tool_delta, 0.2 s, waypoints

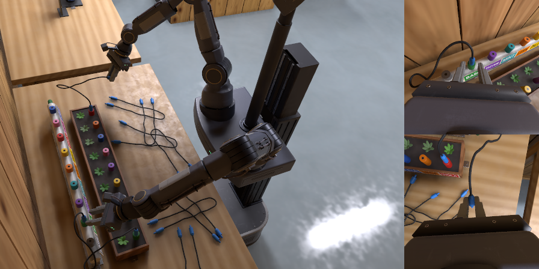R -249 1187 1280, -35 91 -23, -59 -2 81, 13. L -206 1166 592, -78 62 8, 10 0 100, 29. Base. Camera 1326, 10 76 64, 99 -13 0

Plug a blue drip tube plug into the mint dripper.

R555469494498531502487 L501501456499499502500 B500500500
